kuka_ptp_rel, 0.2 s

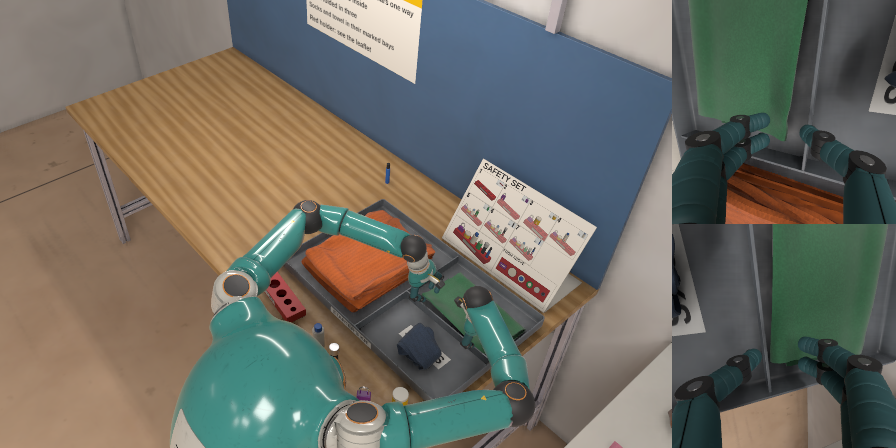R joints 98 54 -73 92 -105 75 -117, 603 -129 68, 31 6 -95, 95 -2 31, 36, tips 0 -31 146, 12 22 147, -12 22 147. L joints 105 46 -81 87 -102 72 -114, 612 75 70, 32 -5 -95, -95 0 -32, 29, tips 0 25 146, 12 -22 146, -12 -22 147. Torso joints 428. Base. Camera -384 -708 1488, 47 57 -68, 77 -64 -1

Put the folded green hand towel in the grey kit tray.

R: PTP_REL {A1 1.73, A2 0.72, A3 1.00, A4 -0.05, A5 3.30, A6 2.95, A7 -0.95}
R: GRIP(38.7)
R: SET_thumb({thumb_x 0.0, thumb_y 6.1, thumb_z -0.3})
R: SET_index({index_x 0.0, index_y 1.0, index_z 0.0})
R: SET_middle({middle_x 0.0, middle_y 1.7, middle_z 0.0})
L: PTP_REL {A1 1.66, A2 0.80, A3 1.07, A4 0.28, A5 3.15, A6 3.00, A7 -1.08}
L: GRIP(34.9)
L: SET_thumb({thumb_x 0.0, thumb_y 1.9, thumb_z 0.0})
L: SET_index({index_x 0.0, index_y -2.0, index_z 0.0})
L: SET_middle({middle_x 0.0, middle_y -2.0, middle_z 0.0})
